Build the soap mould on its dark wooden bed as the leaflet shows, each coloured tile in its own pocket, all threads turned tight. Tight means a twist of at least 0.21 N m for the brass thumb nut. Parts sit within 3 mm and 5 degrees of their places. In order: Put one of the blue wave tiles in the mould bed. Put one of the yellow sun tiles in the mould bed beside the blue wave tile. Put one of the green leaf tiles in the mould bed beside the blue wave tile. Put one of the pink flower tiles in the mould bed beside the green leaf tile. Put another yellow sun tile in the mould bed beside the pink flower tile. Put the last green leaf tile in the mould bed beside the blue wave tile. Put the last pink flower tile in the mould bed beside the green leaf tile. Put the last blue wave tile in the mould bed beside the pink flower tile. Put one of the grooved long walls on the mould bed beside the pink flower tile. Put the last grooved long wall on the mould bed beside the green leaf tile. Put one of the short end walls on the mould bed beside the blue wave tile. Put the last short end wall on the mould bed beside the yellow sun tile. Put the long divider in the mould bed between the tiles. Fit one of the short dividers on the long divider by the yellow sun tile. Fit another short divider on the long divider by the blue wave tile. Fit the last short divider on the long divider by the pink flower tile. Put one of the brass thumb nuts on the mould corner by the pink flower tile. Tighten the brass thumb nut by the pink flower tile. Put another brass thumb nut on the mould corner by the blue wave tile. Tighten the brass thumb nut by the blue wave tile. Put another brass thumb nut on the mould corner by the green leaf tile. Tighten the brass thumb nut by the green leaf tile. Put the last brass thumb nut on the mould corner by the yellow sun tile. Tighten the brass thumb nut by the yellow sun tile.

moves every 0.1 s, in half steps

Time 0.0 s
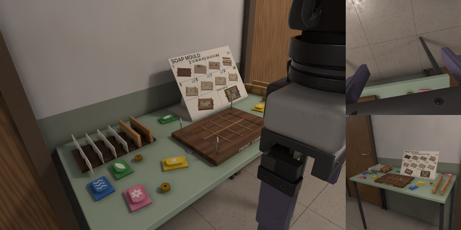C526 R528549288500600500421500438110e555512205

hold
B502499500
B507495500
B513489500
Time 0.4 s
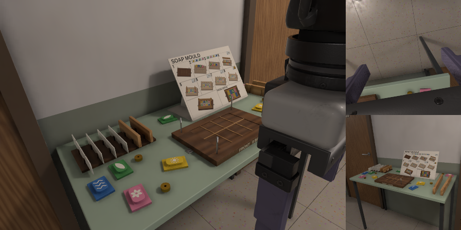C526 R528549290500600500421500438110e555512206

B520483500
B527478500
B533473500
B538469500
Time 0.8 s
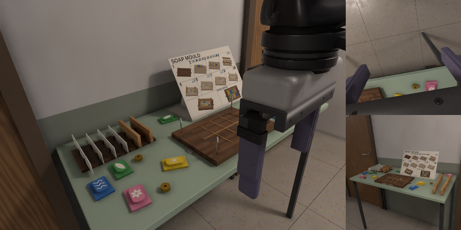C526 R528549303500600500421500438110e555512219

B543465500
B547462500
B550459500
B552458501
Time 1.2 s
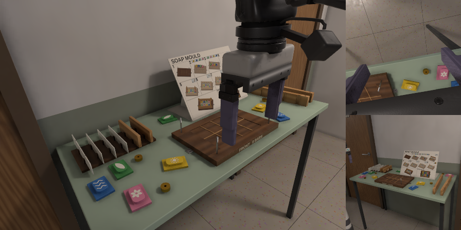C526 R529549331500600500421500438110e555512244

B553457501
B554456500
B554456500
B552457500
